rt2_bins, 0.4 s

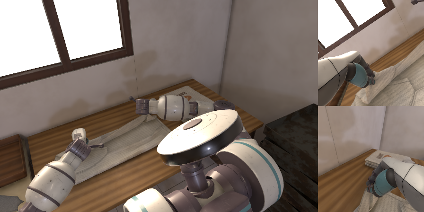R 885 -213 68, 47 0 -88, 23 -97 13, 0, tips 21 44 154, 31 61 154, 6 61 153. L 782 244 106, 43 -5 -90, -90 9 -43, 0, tips 22 -50 154, 30 -65 156, 8 -61 155. Base. Camera -186 318 962, 71 -40 -58, -52 -86 -3

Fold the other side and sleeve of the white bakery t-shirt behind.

0 151 127 130 133 145 122 255 128 128 128 128 128 128 128 128 128 158 128 141 131 139 135 254 128 128 128 128 128 128 128 128 128 128 128 128
